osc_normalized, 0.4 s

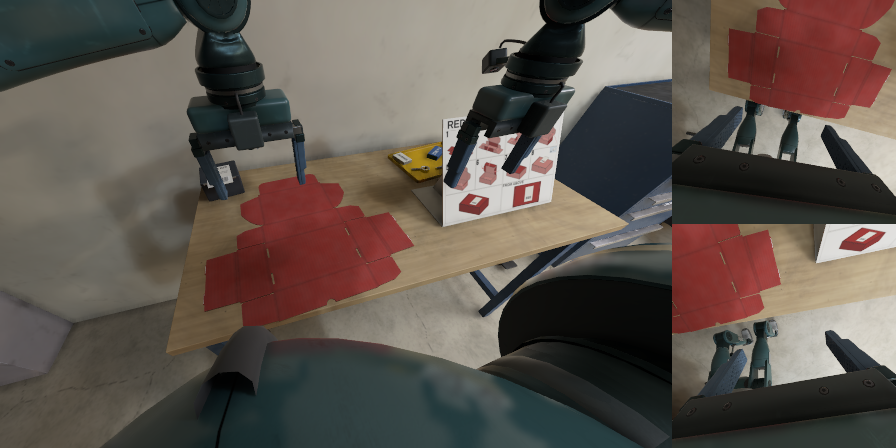R 326 -354 296, 0 0 -100, 0 -100 0, 110. L 417 -12 292, 0 0 -100, 0 -100 0, 110. Base. Head -19 46. Camera 106 -27 499, 66 -22 -72, -32 -95 0

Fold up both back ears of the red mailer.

[0.000, 0.000, 0.000, 0.000, 0.000, 0.000, -1.00, 0.000, 0.000, 0.000, 0.000, 0.000, 0.000, -1.00, 0.093, -0.202, 0.025, 0.000, 0.000]
